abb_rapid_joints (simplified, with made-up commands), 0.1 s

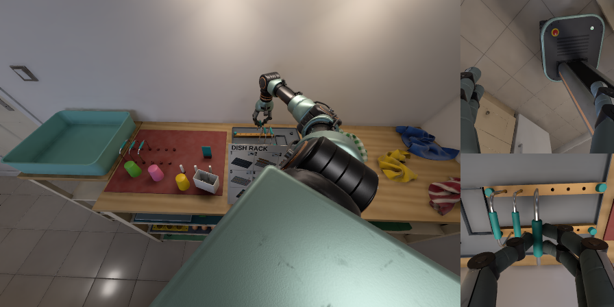R joints 14 66 61 63 -90 -66, 401 -696 1028, 1 1 -100, 77 63 2, 7, tips 0 -12 146, 12 12 146, -12 12 147. L joints -50 14 133 12 -85 90, 143 258 868, -5 -3 -100, -16 -99 4, 126, tips 0 75 145, 12 -74 147, -12 -74 147. Torso joints 846. Base. Head -50 51. Camera 94 -62 1602, 40 -48 -78, -77 -64 0
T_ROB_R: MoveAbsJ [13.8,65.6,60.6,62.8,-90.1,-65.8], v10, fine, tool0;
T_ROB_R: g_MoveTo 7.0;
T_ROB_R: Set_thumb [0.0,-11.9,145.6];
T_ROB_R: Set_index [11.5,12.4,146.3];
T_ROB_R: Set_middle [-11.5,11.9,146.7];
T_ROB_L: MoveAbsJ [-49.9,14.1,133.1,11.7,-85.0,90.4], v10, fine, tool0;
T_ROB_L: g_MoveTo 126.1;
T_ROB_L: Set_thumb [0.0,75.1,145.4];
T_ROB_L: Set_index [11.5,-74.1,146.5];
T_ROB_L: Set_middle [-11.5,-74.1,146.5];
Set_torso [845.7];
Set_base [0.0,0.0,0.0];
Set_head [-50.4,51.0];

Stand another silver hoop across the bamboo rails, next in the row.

T_ROB_R: MoveAbsJ [13.9,65.5,60.5,62.5,-90.3,-65.9], v20, fine, tool0;
T_ROB_R: g_MoveTo 0.0;
T_ROB_R: Set_thumb [0.0,-0.6,140.8];
T_ROB_R: Set_index [11.5,4.0,143.1];
T_ROB_R: Set_middle [-11.5,3.7,143.5];
T_ROB_L: MoveAbsJ [-49.9,14.0,133.1,11.6,-85.0,90.3], v10, fine, tool0;
Set_base [0.3,0.2,0.1];
Set_head [-50.3,51.0];
